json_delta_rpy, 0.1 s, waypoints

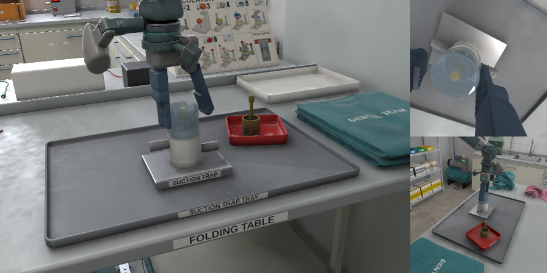R 719 160 117, 0 0 -100, 16 99 0, 70. Base. Camera 142 516 379, 73 -55 -40, -62 -79 -3

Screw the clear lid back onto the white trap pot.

{"arm": {"position": {"x": 0.0, "y": 0.0, "z": 30.0}, "rotation": {"roll": 0.1, "pitch": 0.0, "yaw": -0.1}}, "base": {"forward": 1.1, "left": 0.5, "turn_left": 0.0}}
